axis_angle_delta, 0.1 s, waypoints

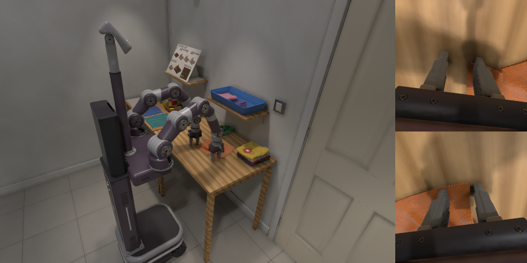R 500 -115 18, 6 4 -100, -100 3 -6, 41. L 463 112 18, -3 4 -100, 98 -18 -4, 41. Base. Camera -300 -1074 951, 48 72 -50, 84 -55 2

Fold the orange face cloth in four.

right position: 0.0 0.0 -0.3
left position: 0.0 0.0 -0.2; rotation: 0.25 0.96 -0.14 0.1
base: 0.0 0.0 0.0
